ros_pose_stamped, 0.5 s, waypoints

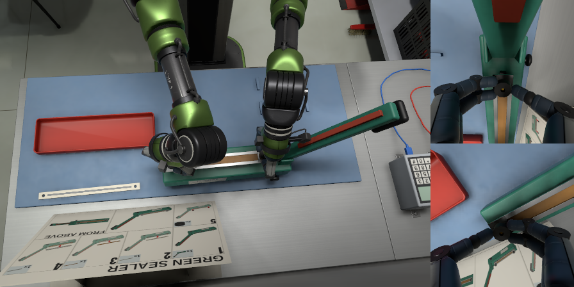R 661 -145 951, 0 0 -100, 40 92 0, 20, tips 0 -22 129, 12 15 131, -12 15 131. L 654 90 951, 0 -1 -100, 100 -5 0, 20, tips 0 22 130, 12 -15 131, -12 -15 131. Base. Camera 876 -108 1756, -31 9 -95, 9 99 6
right_pose: {position: {x: 0.6608, y: -0.1446, z: 0.9514}, orientation: {x: -0.204, y: -0.979, z: 0.000, w: 0.001}}
right_gripper: {position: 0.0199}
right_thumb: {thumb_x: 0.0000, thumb_y: -0.0219, thumb_z: 0.1294}
right_index: {index_x: 0.0115, index_y: 0.0154, index_z: 0.1312}
right_middle: {middle_x: -0.0115, middle_y: 0.0149, middle_z: 0.1308}
left_pose: {position: {x: 0.6542, y: 0.0899, z: 0.9513}, orientation: {x: 0.726, y: 0.688, z: -0.002, w: 0.002}}
left_gripper: {position: 0.0197}
left_thumb: {thumb_x: 0.0000, thumb_y: 0.0218, thumb_z: 0.1296}
left_index: {index_x: 0.0115, index_y: -0.0153, index_z: 0.1307}
left_middle: {middle_x: -0.0115, middle_y: -0.0148, middle_z: 0.1309}
base: {forward: 0.0000, left: 0.0000, turn_left: 0.000}

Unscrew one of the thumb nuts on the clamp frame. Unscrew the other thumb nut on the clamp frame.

right_pose: {position: {x: 0.6610, y: -0.1446, z: 0.9518}, orientation: {x: 0.109, y: -0.994, z: -0.004, w: 0.001}}
right_gripper: {position: 0.0029}
right_thumb: {thumb_x: 0.0000, thumb_y: -0.0143, thumb_z: 0.1254}
right_index: {index_x: 0.0115, index_y: 0.0101, index_z: 0.1281}
right_middle: {middle_x: -0.0115, middle_y: 0.0107, middle_z: 0.1281}
left_pose: {position: {x: 0.6538, y: 0.0899, z: 0.9512}, orientation: {x: 0.478, y: 0.878, z: -0.004, w: -0.004}}
left_gripper: {position: 0.0018}
left_thumb: {thumb_x: 0.0000, thumb_y: 0.0138, thumb_z: 0.1253}
left_index: {index_x: 0.0115, index_y: -0.0098, index_z: 0.1277}
left_middle: {middle_x: -0.0115, middle_y: -0.0091, middle_z: 0.1272}
